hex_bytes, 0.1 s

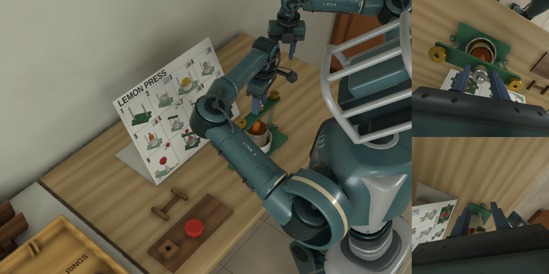R 257 938 1246, 0 100 0, 100 0 -1, 42. L 169 982 1055, 0 100 1, -49 1 -87, 41. Base. Camera 2033, 1 73 68, 100 -1 0

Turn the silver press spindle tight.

8008008008008008009E38008008007FF7FE776DFB800800800
